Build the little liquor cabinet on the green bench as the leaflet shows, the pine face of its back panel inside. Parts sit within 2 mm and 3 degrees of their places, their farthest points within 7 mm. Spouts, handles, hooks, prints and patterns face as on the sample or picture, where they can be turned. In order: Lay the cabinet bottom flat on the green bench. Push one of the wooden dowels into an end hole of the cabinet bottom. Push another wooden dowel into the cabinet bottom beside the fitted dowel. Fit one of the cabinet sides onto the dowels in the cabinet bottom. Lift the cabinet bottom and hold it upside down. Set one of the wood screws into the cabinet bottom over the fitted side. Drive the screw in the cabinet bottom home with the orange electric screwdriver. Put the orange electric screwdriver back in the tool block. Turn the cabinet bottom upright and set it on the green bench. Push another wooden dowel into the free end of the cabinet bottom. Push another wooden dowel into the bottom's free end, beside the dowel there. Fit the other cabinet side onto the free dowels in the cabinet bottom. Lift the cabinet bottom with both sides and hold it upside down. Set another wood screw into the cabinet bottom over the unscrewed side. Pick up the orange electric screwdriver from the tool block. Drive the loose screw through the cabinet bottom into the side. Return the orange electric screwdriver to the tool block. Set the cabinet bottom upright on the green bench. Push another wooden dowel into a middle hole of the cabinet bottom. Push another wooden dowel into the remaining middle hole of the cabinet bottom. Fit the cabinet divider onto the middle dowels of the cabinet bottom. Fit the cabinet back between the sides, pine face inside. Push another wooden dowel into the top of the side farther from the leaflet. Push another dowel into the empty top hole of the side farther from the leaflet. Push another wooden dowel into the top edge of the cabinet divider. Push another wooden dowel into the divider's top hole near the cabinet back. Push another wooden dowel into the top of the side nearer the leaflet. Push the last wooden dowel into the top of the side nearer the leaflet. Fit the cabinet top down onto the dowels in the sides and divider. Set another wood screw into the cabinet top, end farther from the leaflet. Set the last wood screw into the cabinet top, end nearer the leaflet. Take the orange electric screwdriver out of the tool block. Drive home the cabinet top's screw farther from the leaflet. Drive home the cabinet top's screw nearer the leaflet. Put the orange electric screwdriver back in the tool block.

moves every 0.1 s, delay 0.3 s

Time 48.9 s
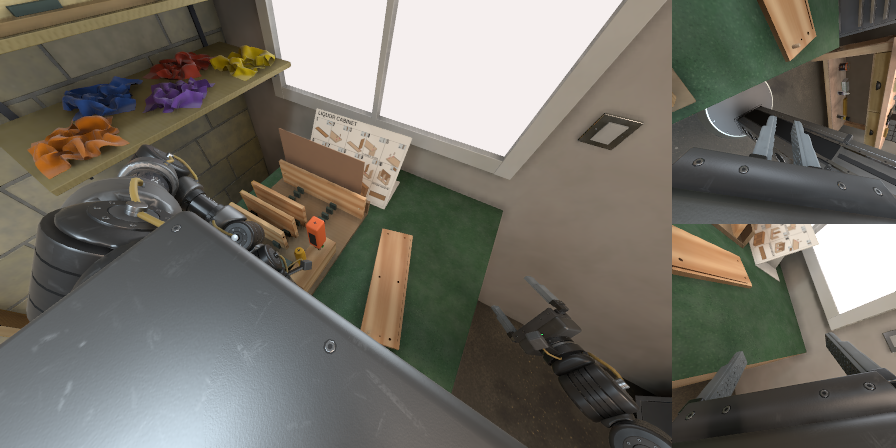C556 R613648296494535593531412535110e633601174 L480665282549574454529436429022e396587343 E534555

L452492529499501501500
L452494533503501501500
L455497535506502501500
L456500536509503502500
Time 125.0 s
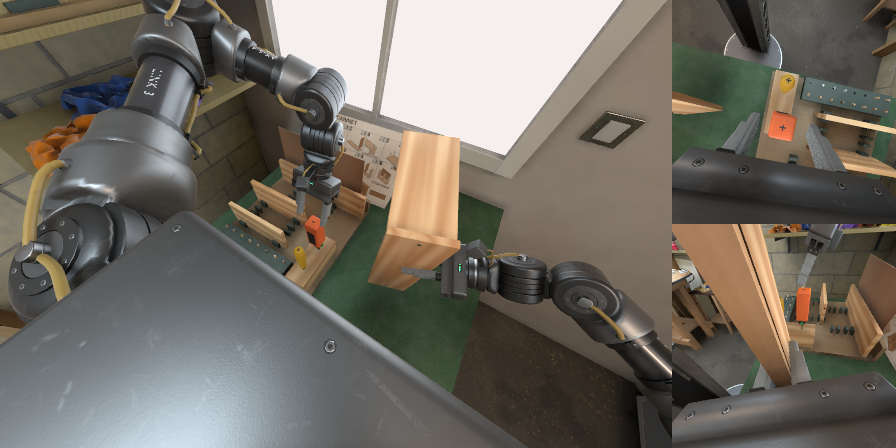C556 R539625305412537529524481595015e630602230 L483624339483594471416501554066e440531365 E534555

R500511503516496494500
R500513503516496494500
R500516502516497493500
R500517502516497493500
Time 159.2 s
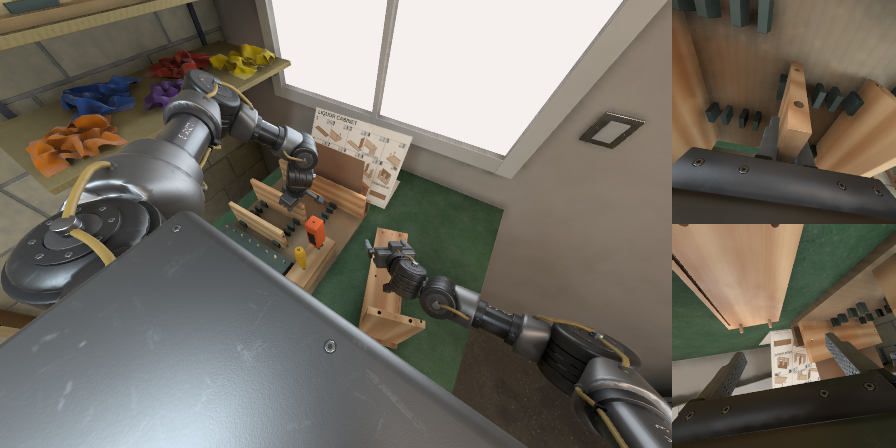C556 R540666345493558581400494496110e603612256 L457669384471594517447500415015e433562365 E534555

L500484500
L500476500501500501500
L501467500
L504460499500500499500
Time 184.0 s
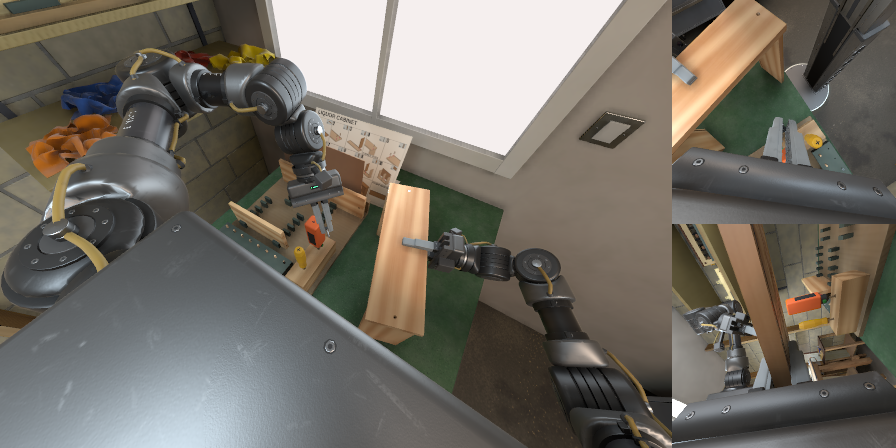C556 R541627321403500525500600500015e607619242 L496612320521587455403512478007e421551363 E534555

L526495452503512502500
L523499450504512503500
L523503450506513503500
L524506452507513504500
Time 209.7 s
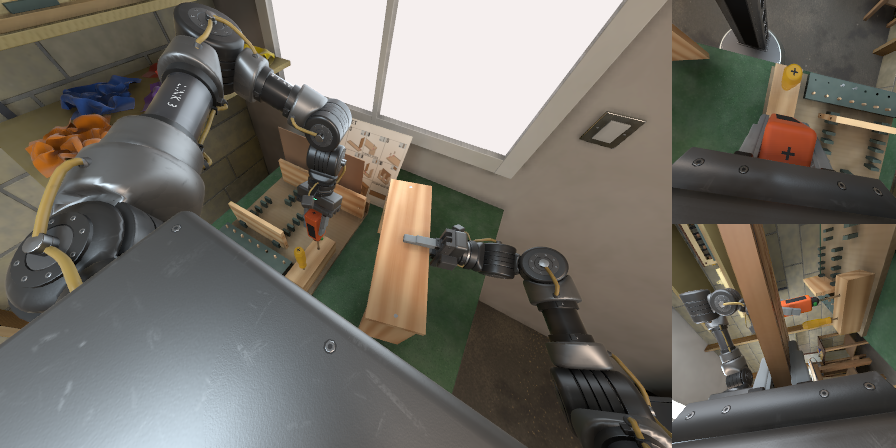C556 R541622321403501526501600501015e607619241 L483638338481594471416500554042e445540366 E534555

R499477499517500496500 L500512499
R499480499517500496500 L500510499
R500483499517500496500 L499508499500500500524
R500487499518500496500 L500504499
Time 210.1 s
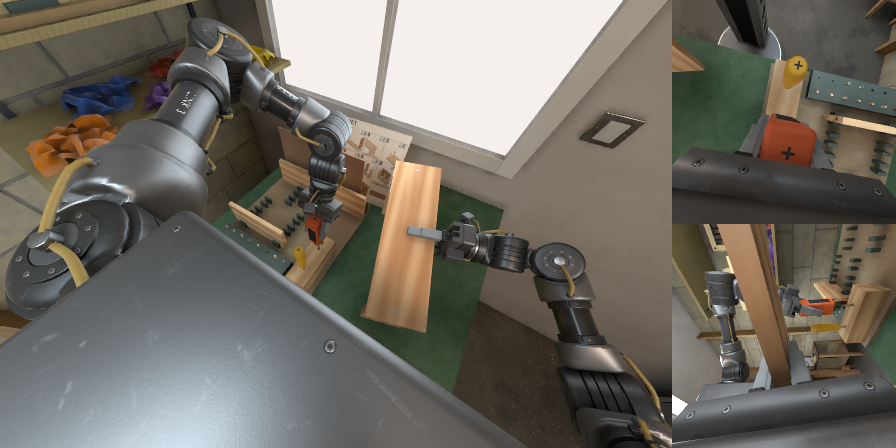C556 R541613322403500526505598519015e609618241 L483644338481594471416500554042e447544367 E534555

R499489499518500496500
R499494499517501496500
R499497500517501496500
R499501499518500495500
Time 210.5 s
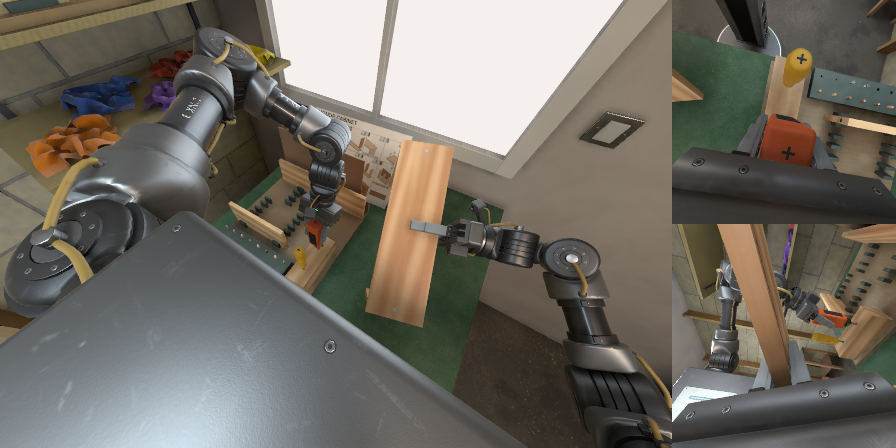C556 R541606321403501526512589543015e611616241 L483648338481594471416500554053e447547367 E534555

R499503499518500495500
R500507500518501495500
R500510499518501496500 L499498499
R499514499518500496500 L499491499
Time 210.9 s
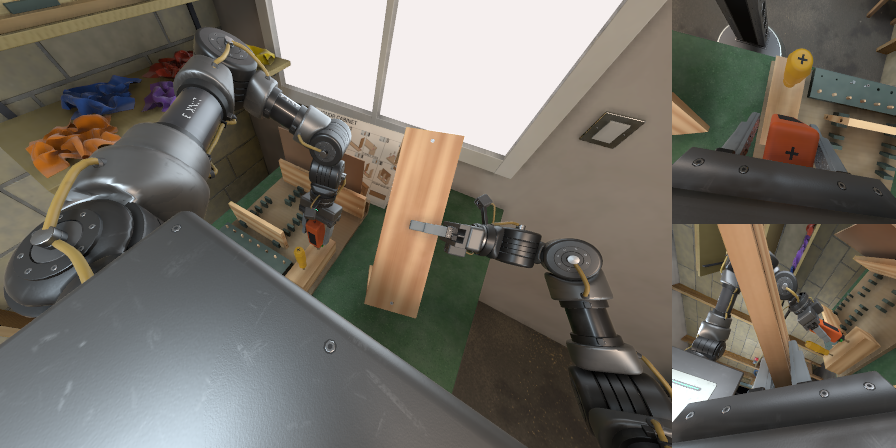C556 R541606322404501527518574564015e612615241 L483648338481594471416500554066e447547367 E534555

R499517499518500495500 L500483499e496485500
R499520500518500495500 L500471499e495477498
R500522499518501495500 L500463499e493473497
R499524499518500495500 L500460499e491473496
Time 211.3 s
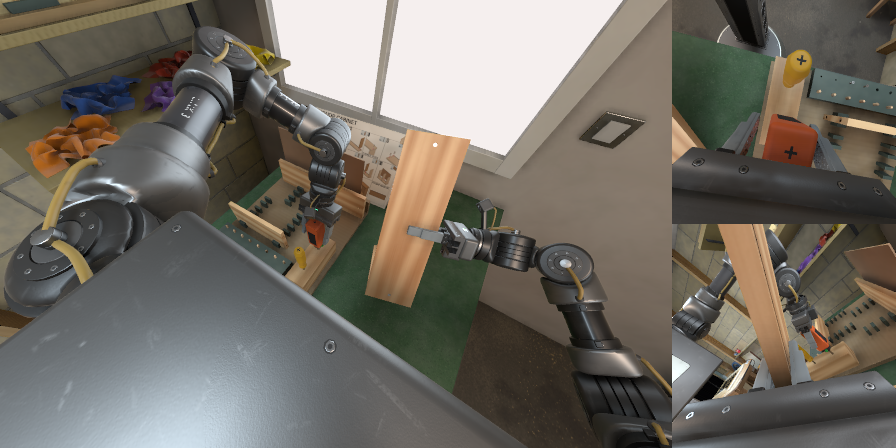C556 R540610322404500528523554581015e613616239 L483646338481594471416499554066e447546367 E534555

R499524499519501494500 L500463499e491474496
R499523500519500494500 L500471499
R500522500518500495500 L499481500
R500519500518499495500 L499491500
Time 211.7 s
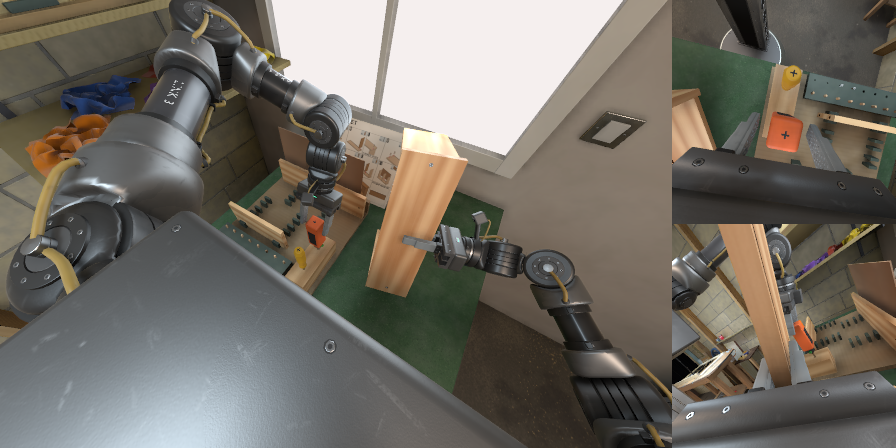C556 R540620322404500528527531591015e613616238 L483633338481594471416500554066e444536366 E534555

R499515499519499494500
R499508499519497494500 L500499499
R499505498518496494500
R499503499518496495500
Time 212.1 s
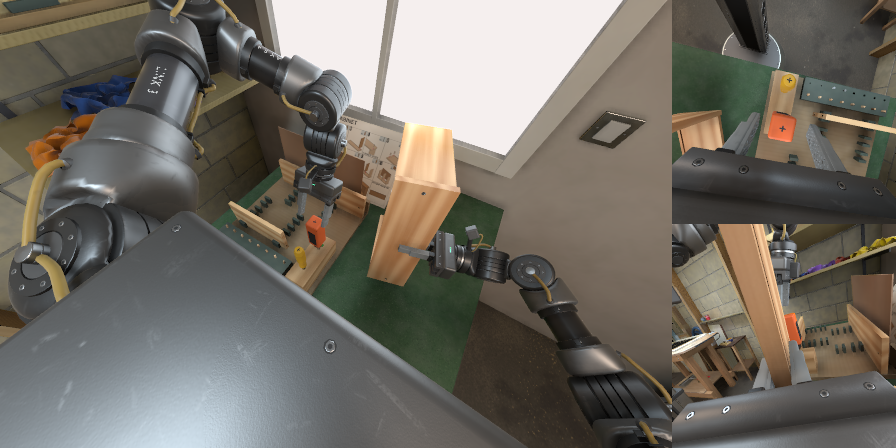C556 R540630322404500528528505596015e613616239 L483624338481594471416500554066e442530364 E534555

R499504498518496494500
R499505499518496494500
R499507499518496493500
R499510498518496493500
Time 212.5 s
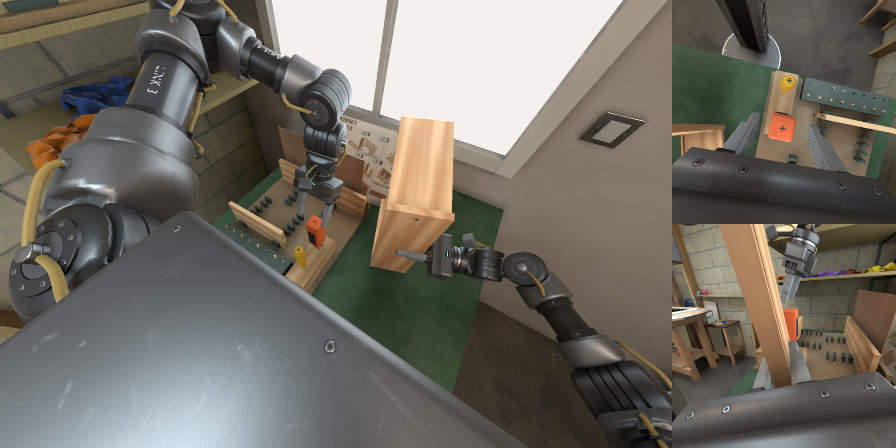C556 R540633321403502523522479595015e614613242 L483624338481594471416500554066e442530364 E534555

R499510499517496493500
R499512499517496493500
R499513499517496492500
R499516499517496492500
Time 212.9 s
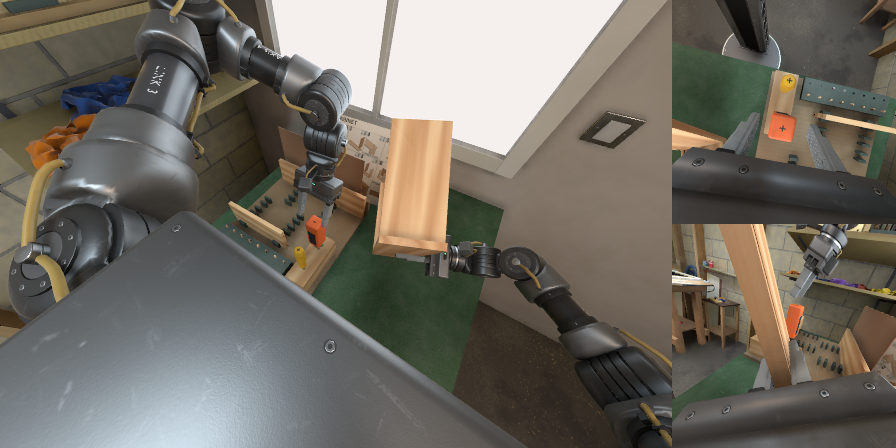C556 R540637321402507518513455588015e615609246 L483624338481594471416500554066e442530364 E534555

R500516500517497492500
R500518499517497493500
R501519500517498492500
R500520499516497492500
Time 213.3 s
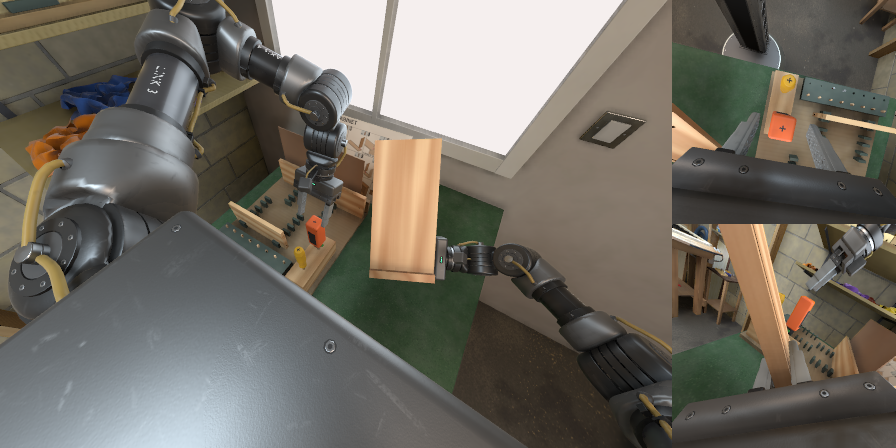C556 R539643321402515515501434575015e615605250 L483624338481594471416500554066e442530364 E534555

R500521500516498492500
R499522500516498492500
R500523500515499492500
R500523500515498492500
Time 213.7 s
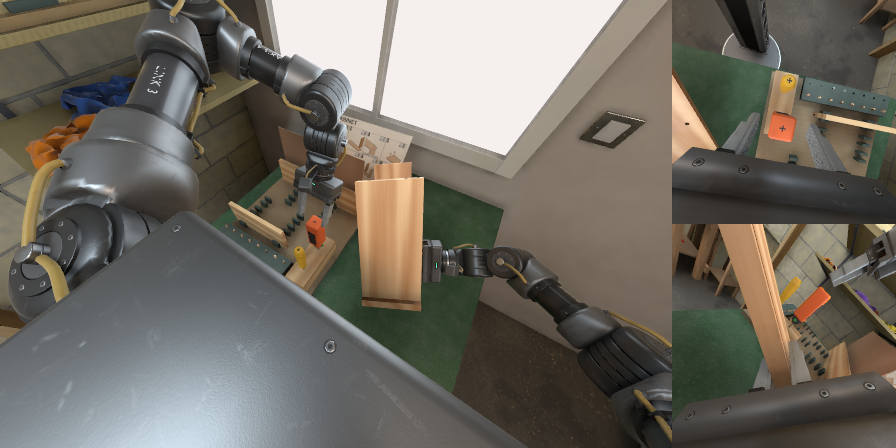C556 R539652321404524515489419558015e615604252 L483624338481594471416500554066e442530364 E534555

R501525500516499492500
R500525501516499492500
R500525500515500492500
R500521500513500493500
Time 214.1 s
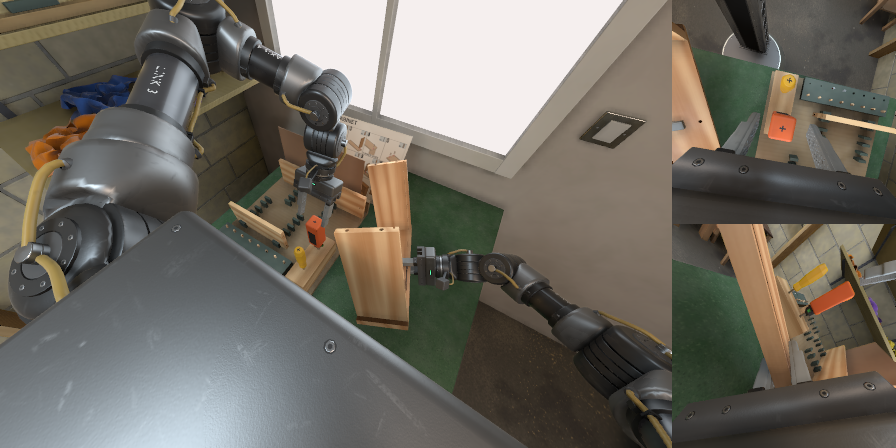C556 R540662321407533518476411538015e614605252 L483624338481594471416500554066e442530364 E534555

R500516500510500495500
R497503501506499498500
R493492502
R494489502501500501500
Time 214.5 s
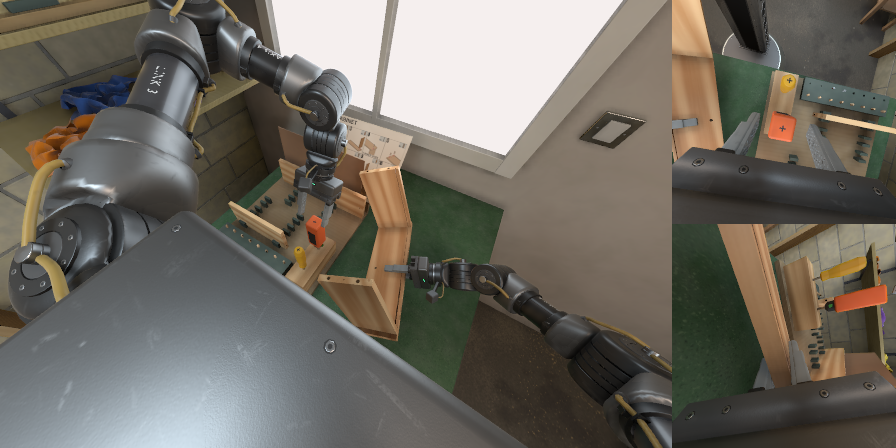C556 R540673322412541526463409517015e613608250 L483624338481594471416500554066e442530364 E534555

hold
hold
R501497499
R501497499501500502500
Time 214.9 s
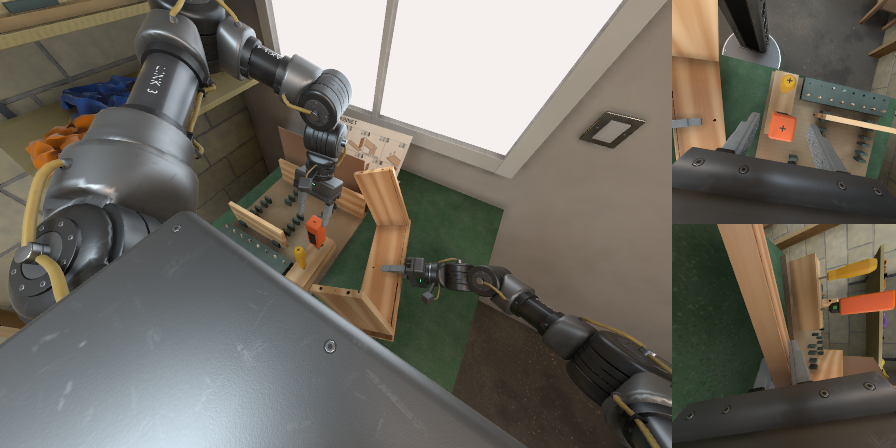C556 R538673323414543527459409512015e612608251 L483624338481594471416500554066e442530364 E534555

hold
hold
hold
hold
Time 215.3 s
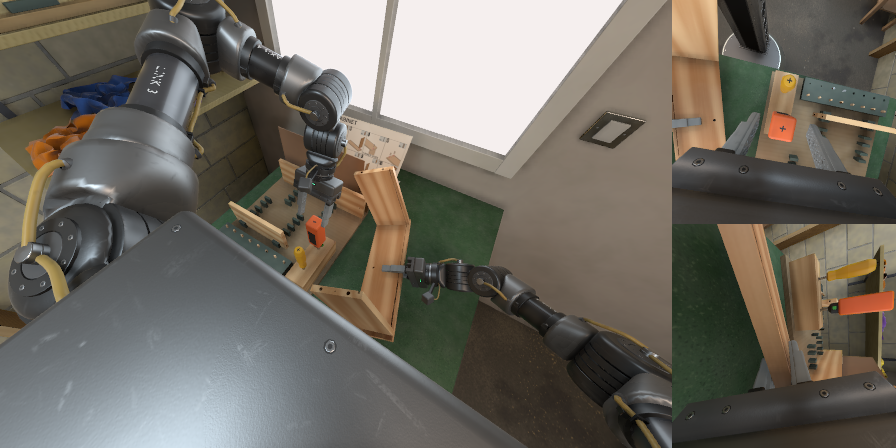C556 R538673323413542527460409512015e612608250 L483624338481594471416500554066e442530364 E534555

R499497499
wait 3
R500506499 L496491498501497499460
R499514499 L492481497501493499460
R498518499 L485473494502487500460
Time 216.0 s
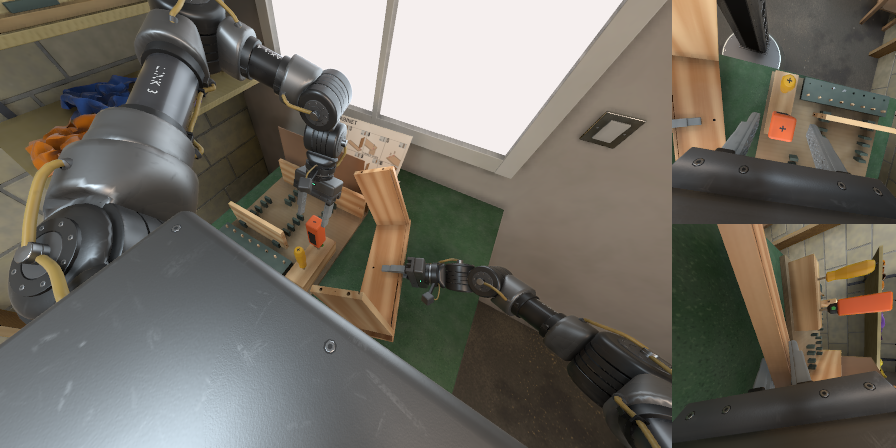C556 R538673323413542527460409512015e613608250 L483624338481594471416500554066e442530364 E534555

R499516500 L477472492503484500464
R499513499 L470484490503482500500
R500509499 L467500489502481500500
R500506500 L468519490502481500500
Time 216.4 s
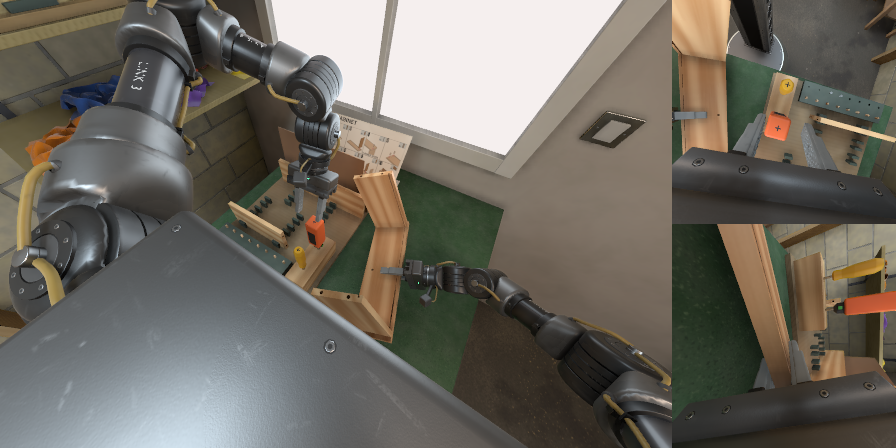C556 R537678322413541527460409511015e609610251 L480617337484594471411499546043e435526363 E534555

R500505500500500500513 L474532492502481499500e464524492
R500504500 L480540494501481500500
L484544495501481500500
L487546495501481499500
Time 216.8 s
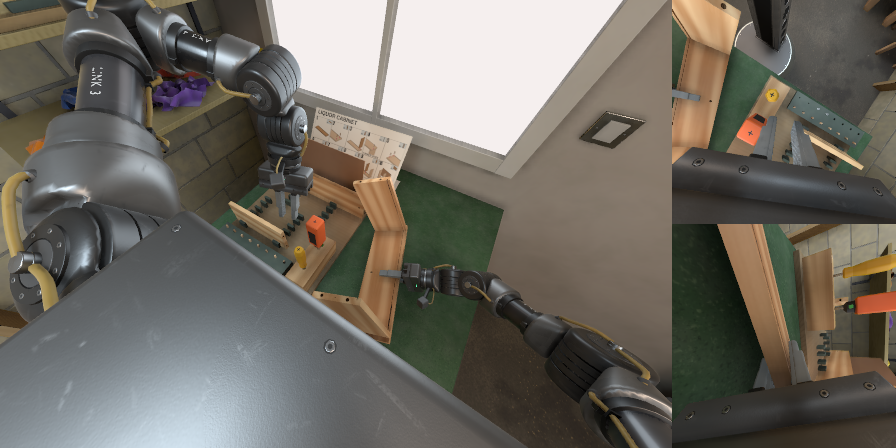C556 R537683323413542527460409511015e606612253 L468616334493596472402498521022e416529359 E534555

L489546496501481499500e478536493
L491547497500481499500e482534493
L492548497500480499500e485535491
L494547498500481499500e487533491
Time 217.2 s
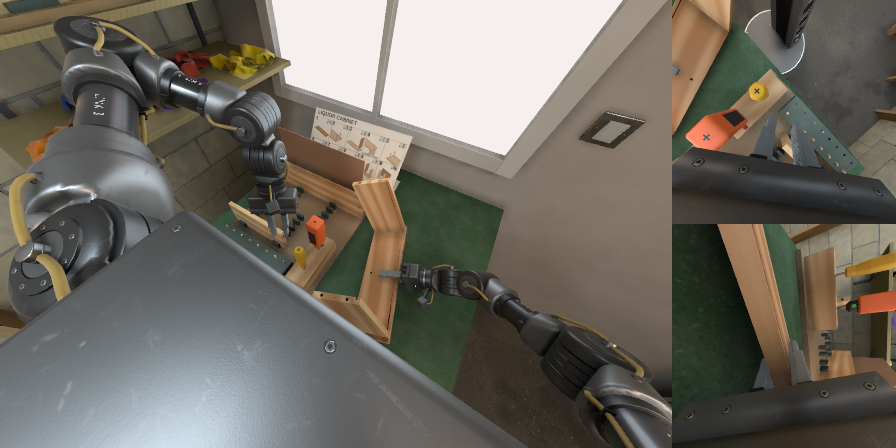C556 R537684323413542527460409512015e605612253 L461634331501596472400499494022e405542356 E534555

R500500499500500499508 L494546498499481499500e490527492
R502499499499500497500 L495544499499482499500e494523494
R505498499498500494500 L496541499499483499500
R508499498497500492500 L498532499499487499500
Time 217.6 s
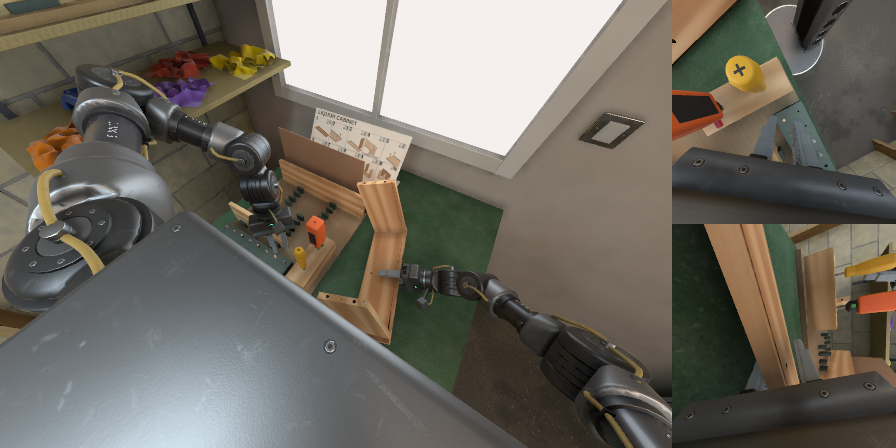C556 R537684323413542527460409512028e605612253 L458655330509596473406500466022e399556353 E534555

R508499497497500492506 L500520499499491499500
R508499497498500492500 L500509499
R507499497498500491500 L500503499
R508499497497500491500 L500500500
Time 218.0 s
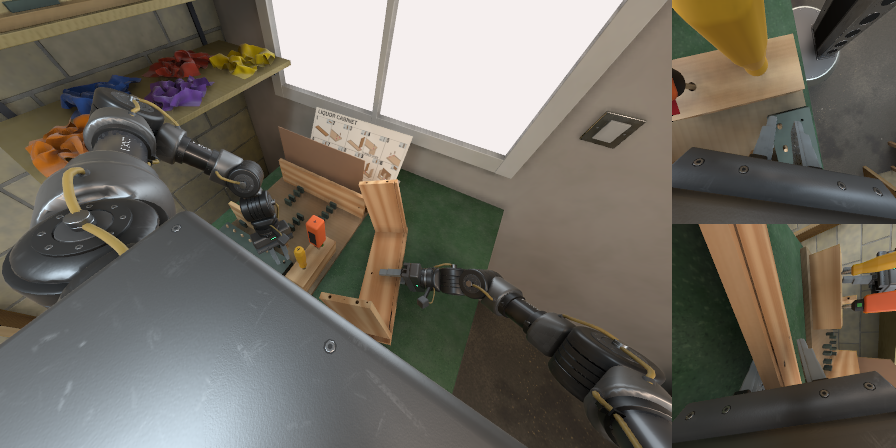C556 R539684322416548526454412514036e608610253 L456671330516595474416499446022e398564351 E534555

R507499498497500491505
R507500498497500491500
R507500497498499491500
R508500497498500491500
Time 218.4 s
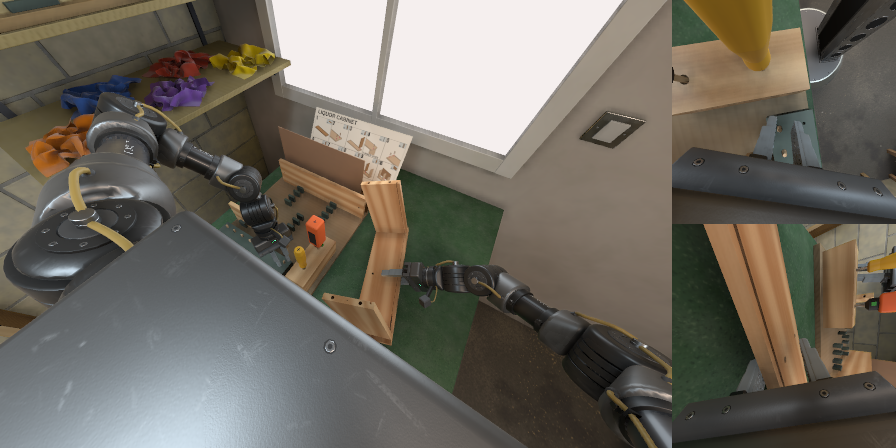C556 R542684321423559524444419517042e611607253 L456673330517595474418499443022e398566351 E534555

R507501497497500492506
R507501498497500492500
R507500498498500492500
R511501497498500493500
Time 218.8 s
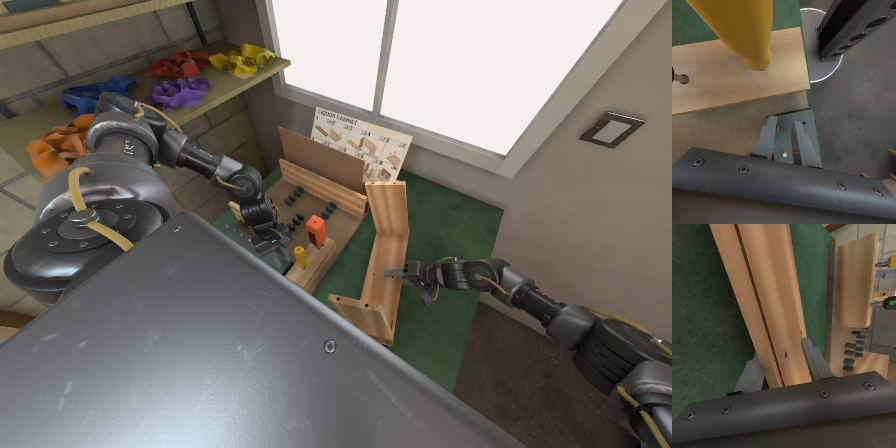C556 R545684320431569522434427520048e613603255 L456673330517595474418499443022e398566351 E534555

R515498495498500494500
R517486495
R514475495
R510472497
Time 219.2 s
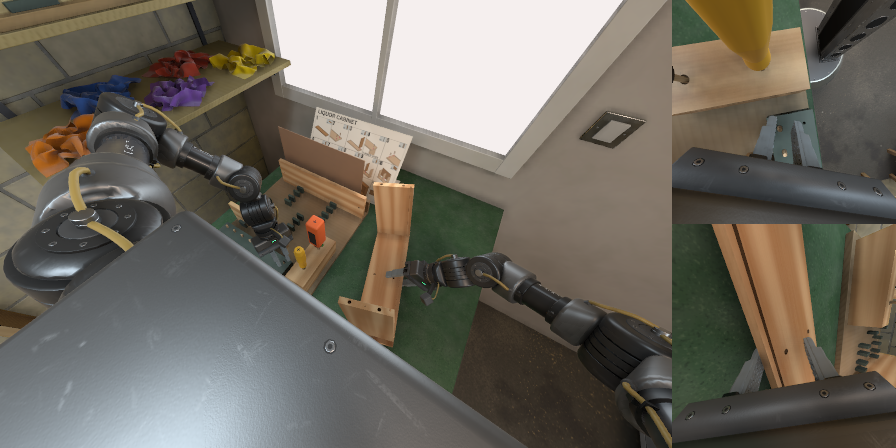C556 R548685319439577519427436522054e614600256 L456673330517595474418500443022e398566351 E534555

R506478497
R503488499
hold
hold
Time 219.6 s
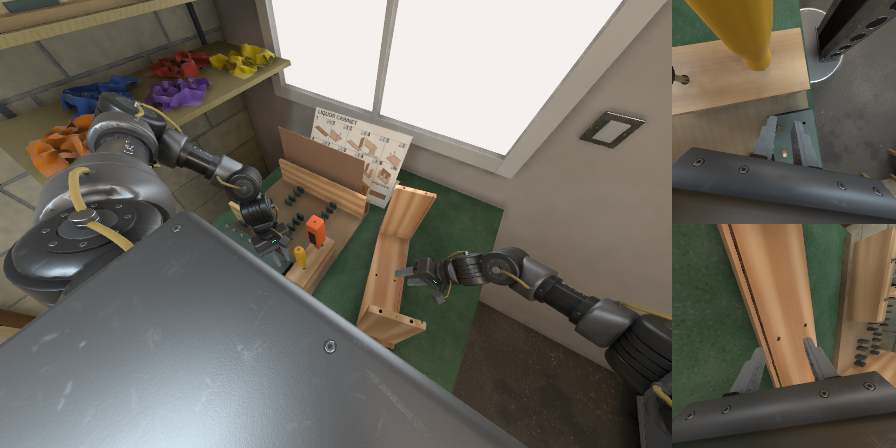C556 R554677318441579519425438523054e620595255 L456673330517595474418500443022e397566351 E534555

hold
hold
hold
hold
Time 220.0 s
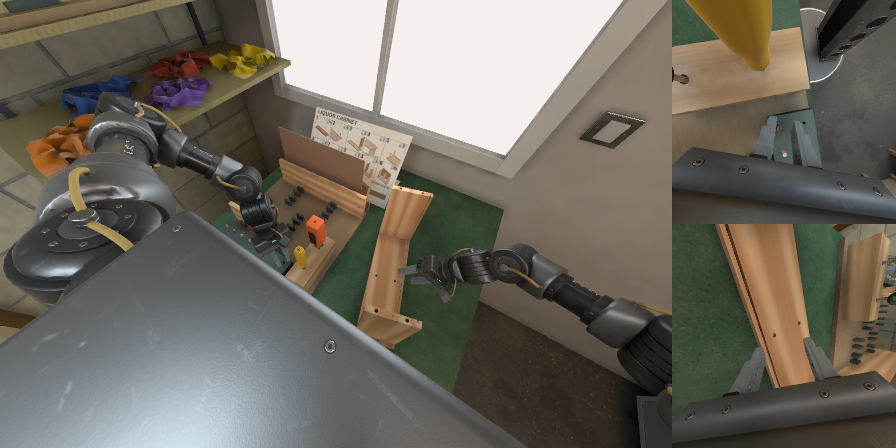C556 R555674317441579519425438523054e622593254 L456673330517595474418499443022e398566351 E534555

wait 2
L499506503500499500500
L498511506
L498514505501499500500
L500512503
L500508501
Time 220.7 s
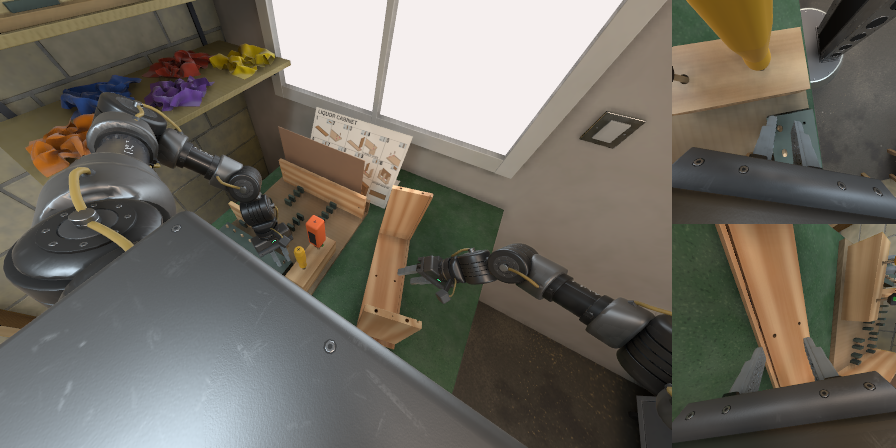C556 R555674317441578519425438523054e622593254 L456674330518595474418500442022e398566351 E534555

R501500500
hold
L500499500500500500478
hold
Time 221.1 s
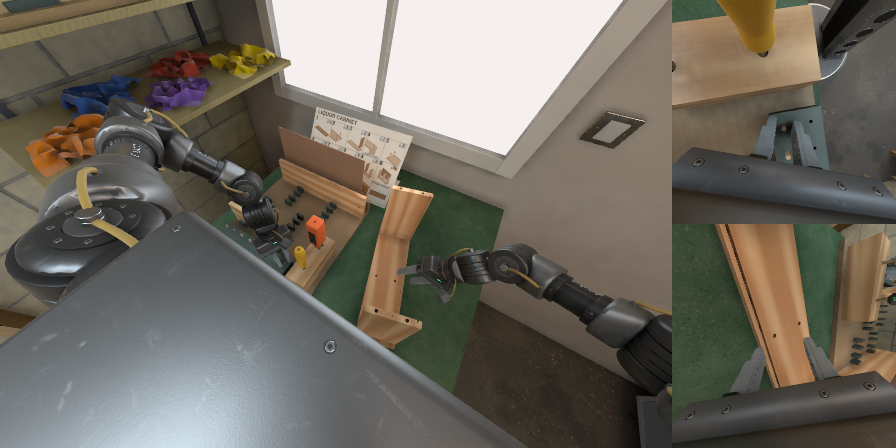C556 R555674317441579519425438523054e622593254 L455679332518595475419500442022e399569351 E534555

hold
hold
hold
hold
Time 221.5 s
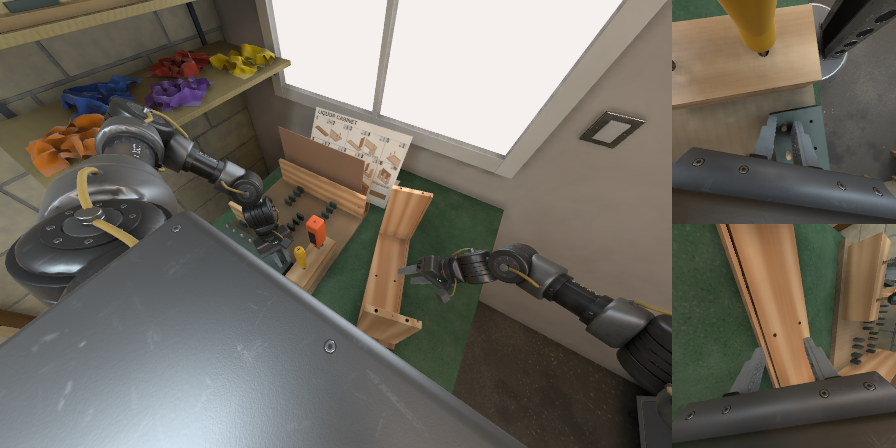C556 R555674317441579519425438523054e622593254 L455679332518595475419500442015e399569352 E534555

L500499499
L500493499
L500485500
L500478500
L500474500500499499500
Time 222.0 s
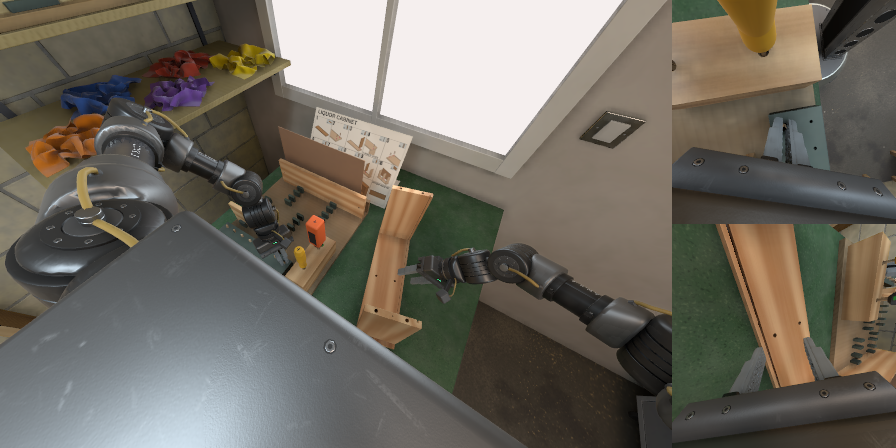C556 R555674317441578519425438523054e622593254 L455679332518595475419500442006e399568352 E534555

L501465501501496497500
L502456502501493494500
L504448504502491492500
L506444507502490491500
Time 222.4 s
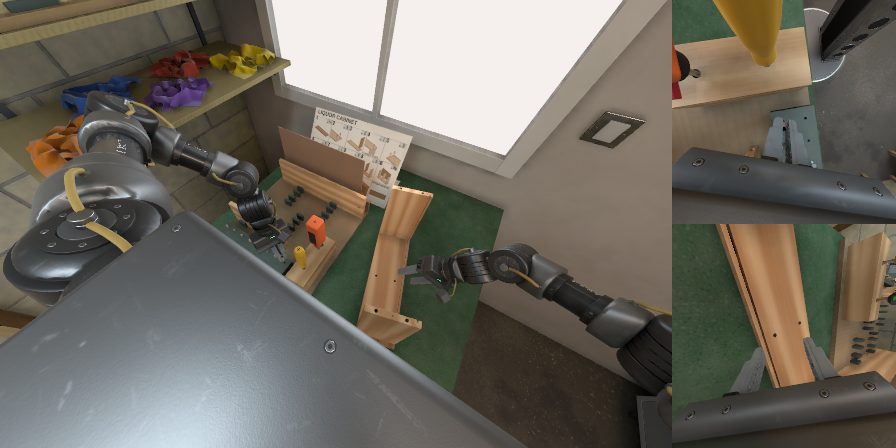C556 R555674317441578519425438523054e622593254 L455669332519595476419501441006e395564350 E534555

L511443510502491490500
L516445512501491490500
L523448516501492491500
L530452518501493492500
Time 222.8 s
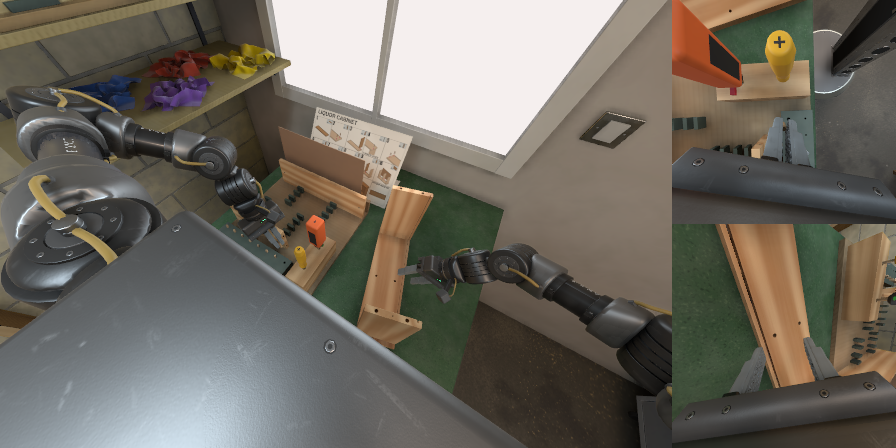C556 R555674317441578519425438523054e622593254 L457648334532593482428512431006e382557340 E534555

L539459518501494493500
L547465518500494493500e522488524
L552474515500496494500e531487531
L556481512501497495500e541488534
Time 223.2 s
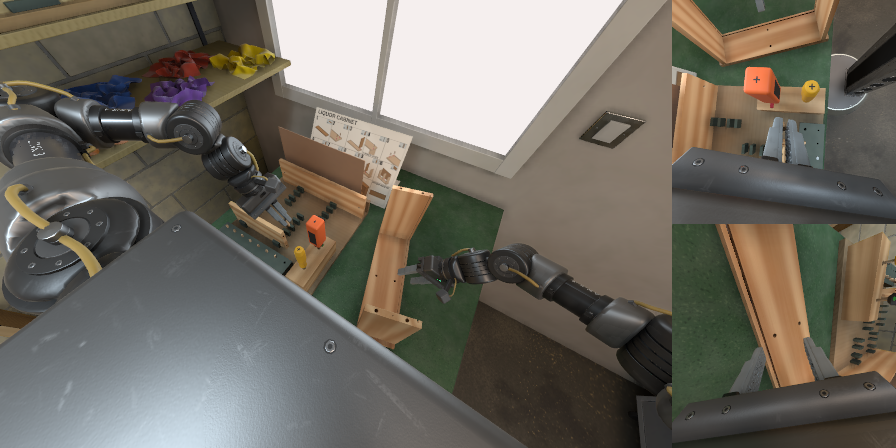C556 R555674317441579519425438523054e622593254 L467627341545588488438521424006e377553335 E534555

Re501498502 L557489506501498497500e547490535
L558493501e553491535
L558500495e559494533
L556508491501501500500e562498529
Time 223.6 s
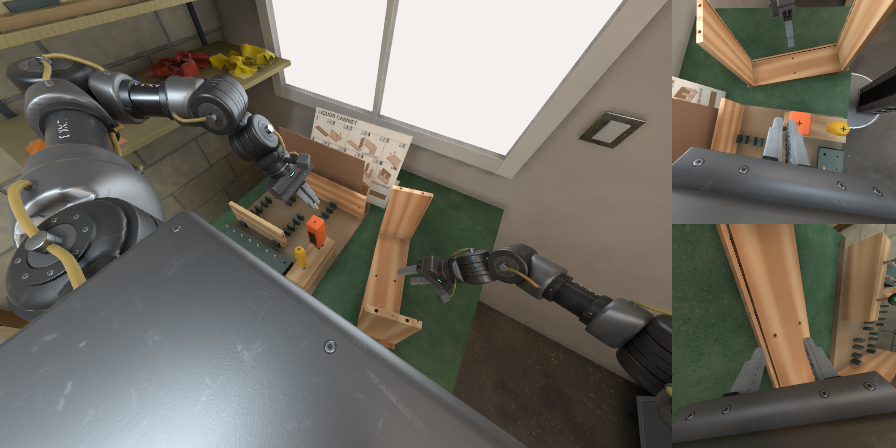C556 R555674317441578519425438523054e622593254 L488617346552585491444526421006e390548347 E534555

L553515485501503501500
L548523481501504502500
L542531478501505503500
L536536477500506505500
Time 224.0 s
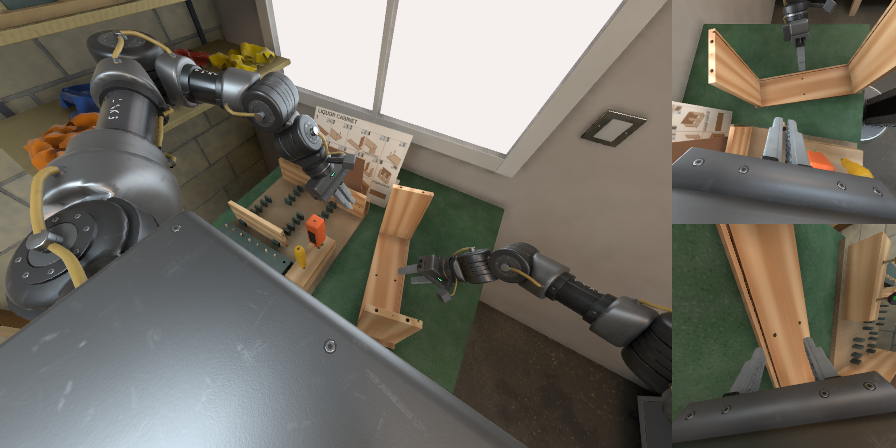C556 R555673317441579519425438523054e622592254 L512617344552585492444527422006e413545360 E534555

L529542475500508506500
L523546476500508507500e553525500
L516551478500509508500e548525497
L512553480500510508500
